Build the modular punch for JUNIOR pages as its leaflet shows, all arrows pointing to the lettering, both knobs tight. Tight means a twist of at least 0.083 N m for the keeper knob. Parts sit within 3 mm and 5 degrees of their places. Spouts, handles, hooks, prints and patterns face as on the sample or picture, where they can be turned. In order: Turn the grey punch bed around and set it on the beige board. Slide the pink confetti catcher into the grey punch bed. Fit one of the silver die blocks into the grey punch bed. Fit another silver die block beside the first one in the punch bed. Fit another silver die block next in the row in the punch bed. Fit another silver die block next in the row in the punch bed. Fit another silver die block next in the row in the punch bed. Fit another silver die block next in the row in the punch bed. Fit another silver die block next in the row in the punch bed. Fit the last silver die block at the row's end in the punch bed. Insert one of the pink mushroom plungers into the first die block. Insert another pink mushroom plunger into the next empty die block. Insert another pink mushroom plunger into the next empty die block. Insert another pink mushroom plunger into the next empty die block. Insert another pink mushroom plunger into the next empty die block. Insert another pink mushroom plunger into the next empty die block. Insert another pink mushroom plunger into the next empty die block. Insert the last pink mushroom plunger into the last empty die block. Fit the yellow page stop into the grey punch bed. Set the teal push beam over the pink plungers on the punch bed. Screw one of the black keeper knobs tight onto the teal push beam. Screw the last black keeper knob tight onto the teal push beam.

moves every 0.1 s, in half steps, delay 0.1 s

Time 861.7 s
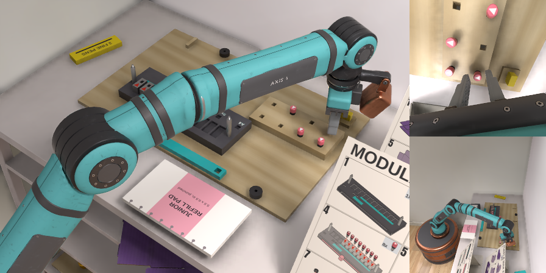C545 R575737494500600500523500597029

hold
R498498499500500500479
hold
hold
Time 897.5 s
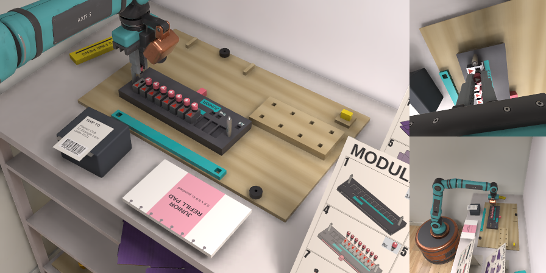C545 R463726533500600499563501578013

hold
hold
R500498497
hold
R500498497
R500498497
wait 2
R500502497502500499500
R500506497
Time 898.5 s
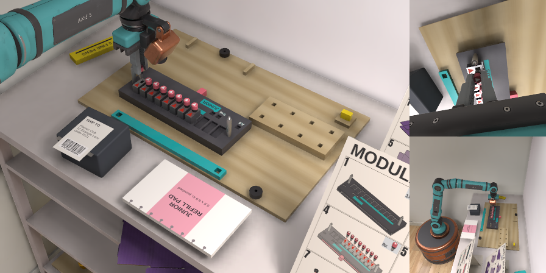C545 R464726533500600499563501578013

R500510497
R500514497
R499518498
R499520498
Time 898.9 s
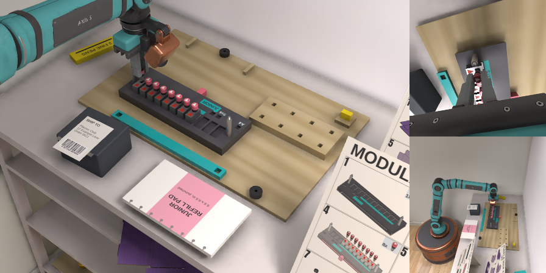C545 R464728533500600500563500578013

R499518498
R499514498
R499510498
R499508498
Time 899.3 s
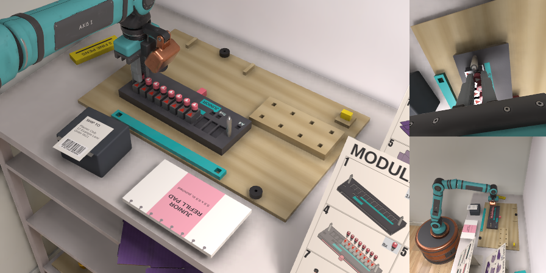C545 R464732533500600500563500578013

hold
hold
R500500497501500502513
hold
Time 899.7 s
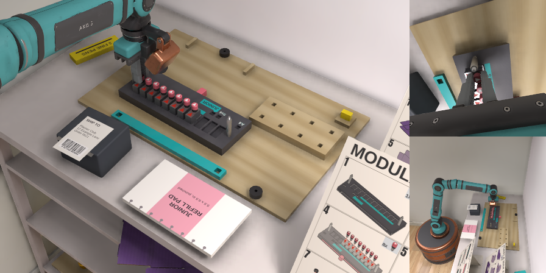C545 R464733533500600500563500578014

hold
hold
R499496498
R499490498
R499482498
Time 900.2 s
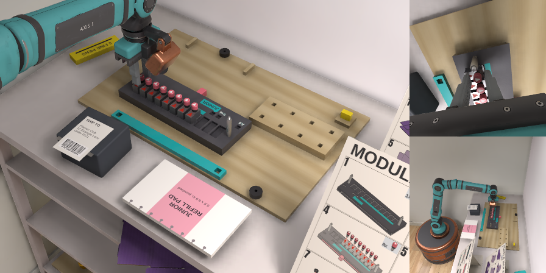C545 R464733533500600500563500578026

R499470498
R502460499
R510458497500504500500
R526466494500510500512
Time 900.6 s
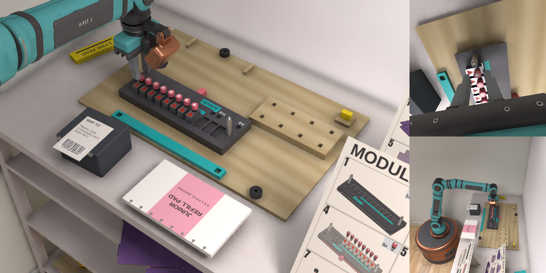C545 R464728533500600500563500578026

R554480487500520500500
R581490481500530500500
R612496475500540500500
R630496472500546500500
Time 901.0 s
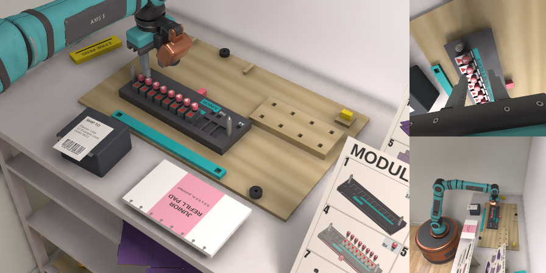C545 R475724531500600500573500569038

R640498469499550499500
R643498467498552499500
R642498467499552497500
R643498469501552498500
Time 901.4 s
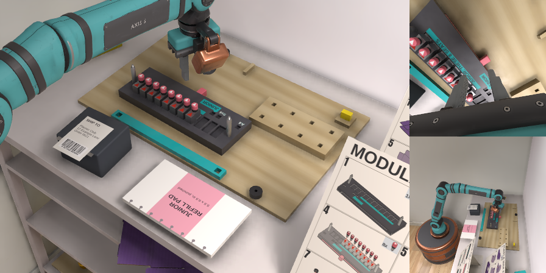C545 R500724526500600500590500543038

R642498469501552498500
R641498469500552500500
R642498469500552500500
R643498470500552500500
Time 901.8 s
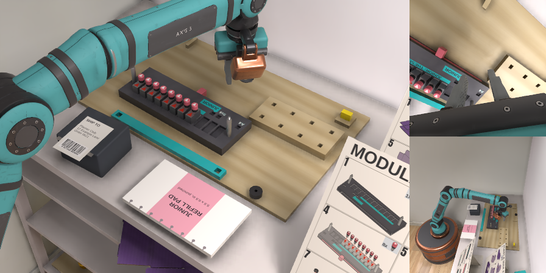C545 R522724521500600500599500516038

R643498469500552498500
R642498469498552498500
R640496470500552498500
R639498470500552498500
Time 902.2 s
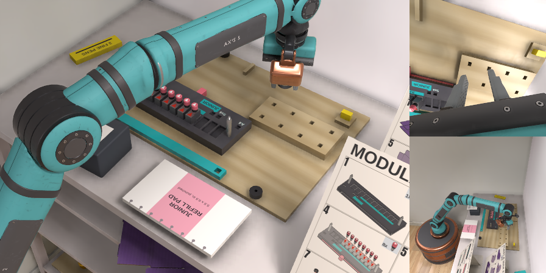C545 R552724515500600500598500479038

R637506471500550498500
R628516473500548500500
R608534477500540500500
R583544481500532500500
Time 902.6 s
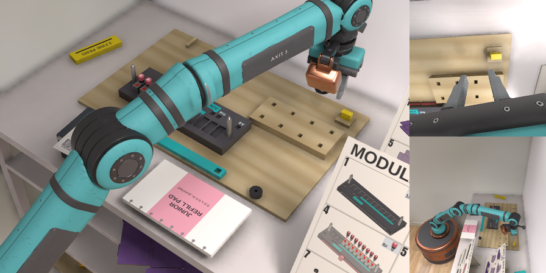C545 R576726510500600500587500450038

R549542488499520498500
R525530495
R506514498
R500504500
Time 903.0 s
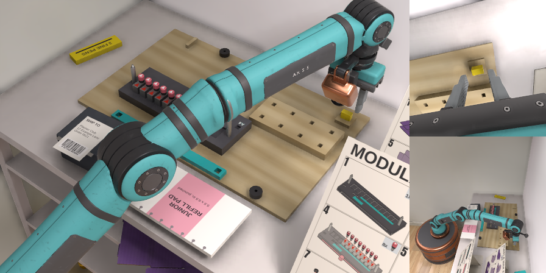C545 R586734508500600500580500440038

hold
hold
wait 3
R494496499
R493496500
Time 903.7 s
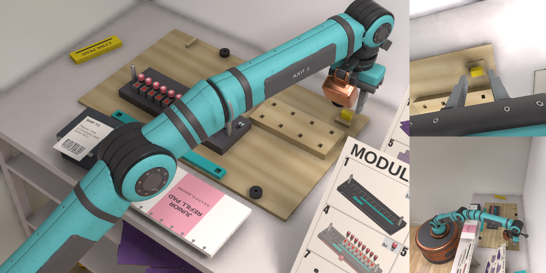C545 R586734508500600500580500440038

hold
hold
hold
R499502498
R499508498
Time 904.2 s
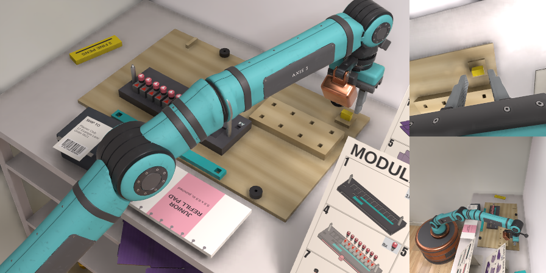C545 R585734508500600500580500440038

R499518498
R497524500
R496524498
R496520498
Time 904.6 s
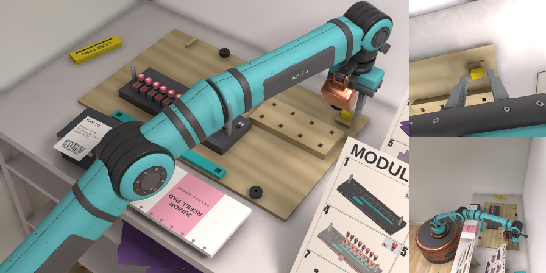C545 R586737508500600500580500440038

R497514500
R497508500
R497504500
R497500500500500500479
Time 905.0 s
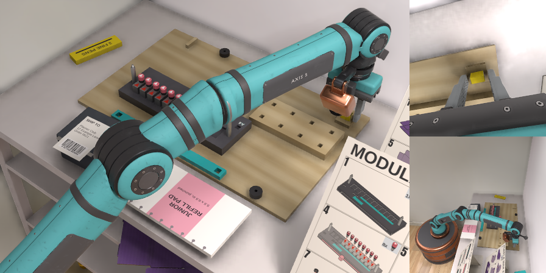C545 R586741508500600500580500440038

hold
hold
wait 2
R496494498502500499493
R496492498
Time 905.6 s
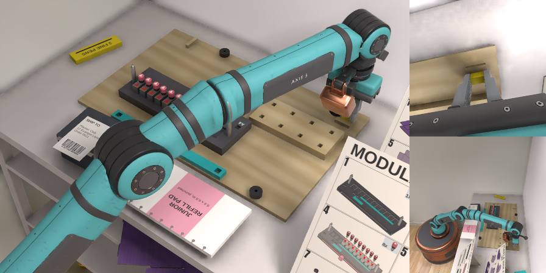C545 R586741508500600500580500440023

R497486500500500500504
R497482500
R497476500
R494466499
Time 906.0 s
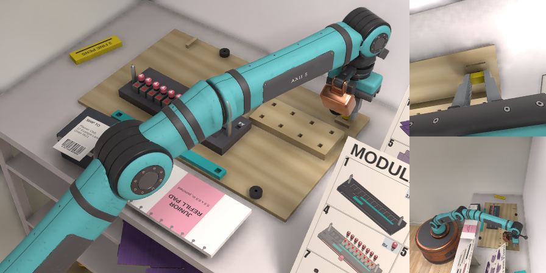C545 R586740508500600500580500440023

R484448499502494499500
R466438501500482500500
R433448500500464500500
R401466500500446500500
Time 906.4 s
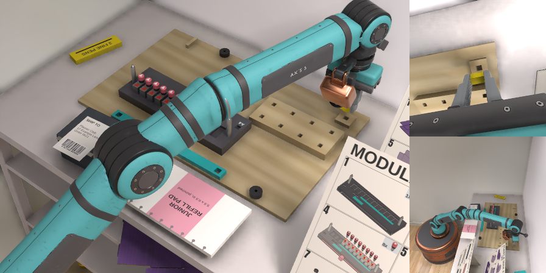C545 R583733508500600500583500444023

R370486501500430500500
R352492502500420500500
R342496502500416500500
R341496502500414500500
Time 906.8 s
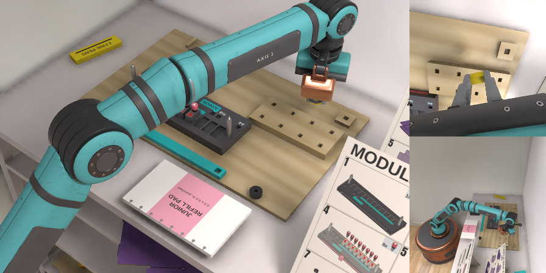C545 R566729508500600500596500473023

R340496501500412500500
R340496502500412500500
R342496502500414502500
R348496503499418502500
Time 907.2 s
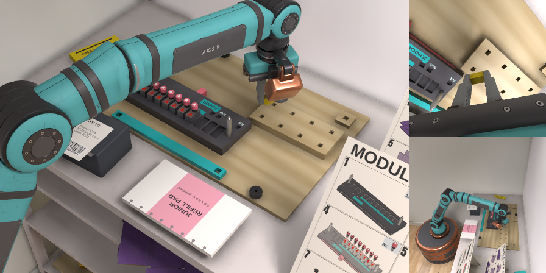C545 R538729509500600500596500527023

R370500503500428500500
R396504499500444500500
R433510500502464501500
R463516499501480501500
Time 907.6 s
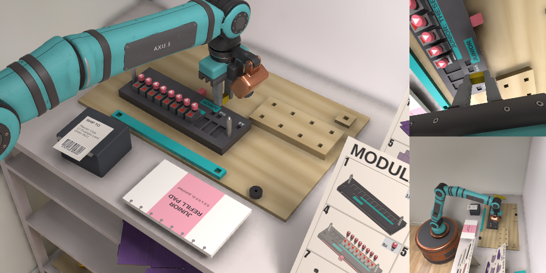C545 R511729509501600500570500572023

hold
R494506499
hold
hold
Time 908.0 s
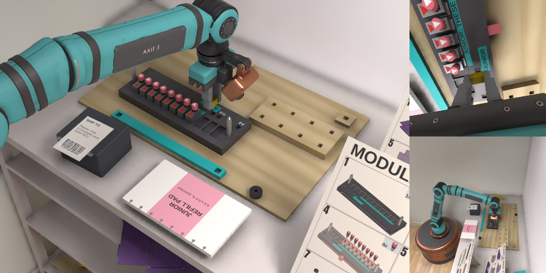C545 R506732509500600500563500578023

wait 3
R500496500
hold
R499498498
hold
hold
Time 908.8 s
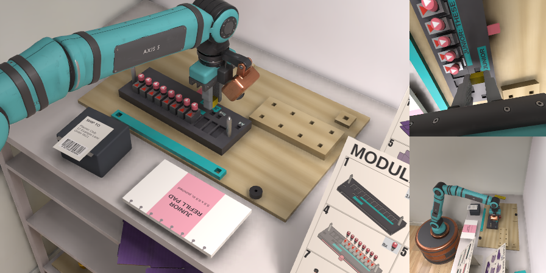C545 R507732510500600500563500578023

R499502498
R499508498500500497500
R499514498
R497518500
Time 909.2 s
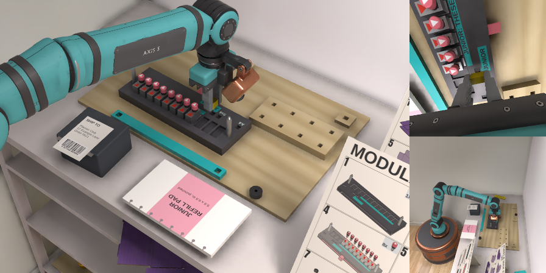C545 R507733509500600500563499578023

R497518500
R497516500
R499512498
R499510498
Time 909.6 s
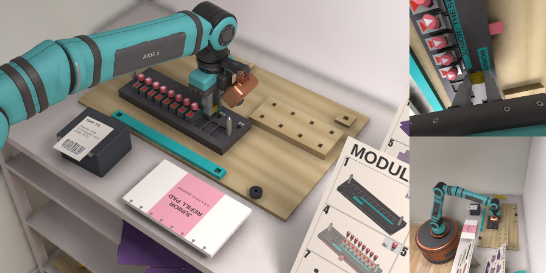C545 R507737509501600501563499578023

R499512498
R499514498
R499522498
R499528498
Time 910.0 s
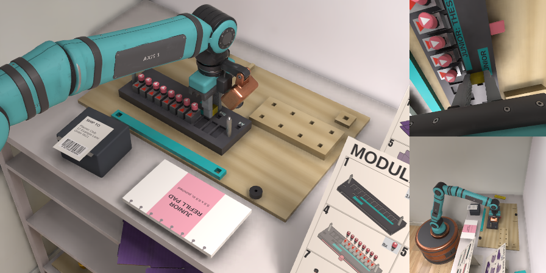C545 R507738509501600501563499578023

hold
R498530501
hold
hold
R499518498
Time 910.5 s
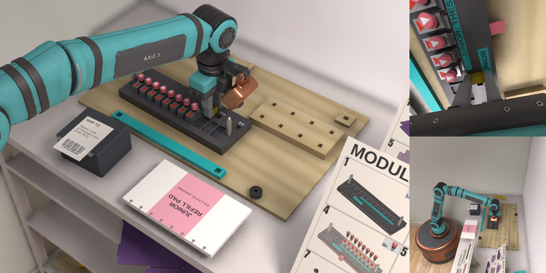C545 R507738509501600500563499578023

R499508498
R499502498
R499496498502500499500
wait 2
R499494498502500499512
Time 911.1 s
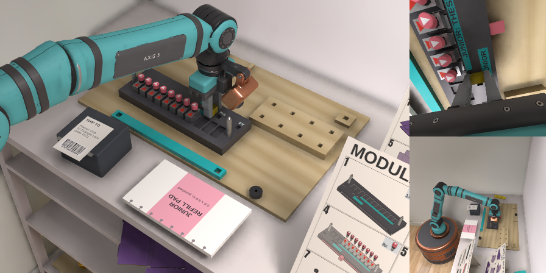C545 R507738509501600501563499578023

hold
hold
hold
R497494500
R497488500
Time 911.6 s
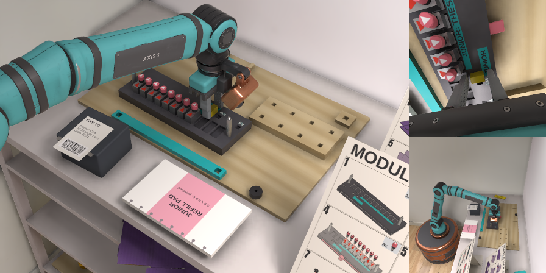C545 R507738509501600501563498578035

R497476500
R497464500
R492450496
R483438488
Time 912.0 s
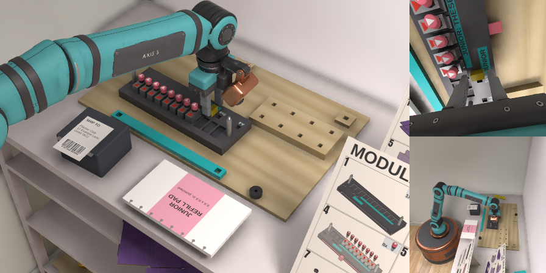C545 R507735509501600501563498578035

R463442473498500501503
R441458455498498501500
R417484439
R401500425498498501500
